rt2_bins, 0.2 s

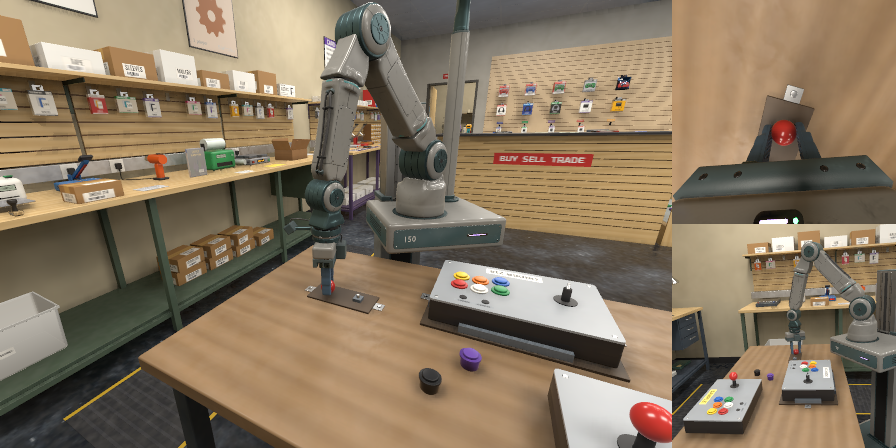R 282 -309 24, 1 0 -100, -97 23 -1, 33. Base. Camera 929 -352 391, -95 10 -31, 11 99 -2

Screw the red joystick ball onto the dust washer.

0 128 129 136 128 128 130 193 128 128 128
